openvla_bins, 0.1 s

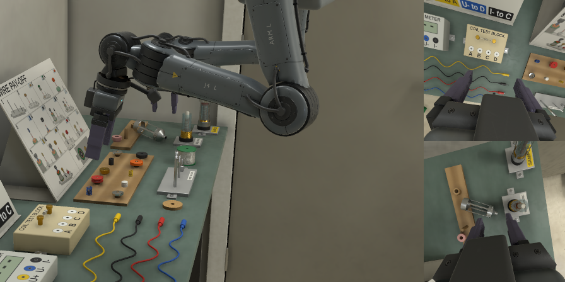R -143 -103 2146, -1 79 61, 99 9 -10, 50. L -237 9 1472, -26 92 29, 5 -28 96, 94. Base. Camera 641, 6 -96 -29

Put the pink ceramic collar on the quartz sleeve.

109 133 124 126 128 129 136 128 128 128 128 128 128 255 128 128 128
